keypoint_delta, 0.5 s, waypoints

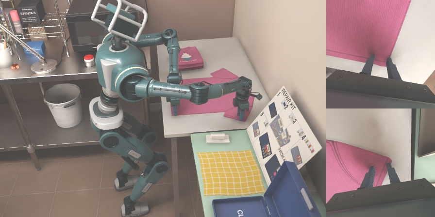R 356 1159 1421, 0 100 -1, 7 -1 -100, 34. L 7 1159 1489, 0 100 1, 6 1 -100, 35. Base. Camera 1973, -3 61 79, 100 5 0

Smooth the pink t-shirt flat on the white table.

R499504502500499495500499504 L501503501500500505500500496 B500500500
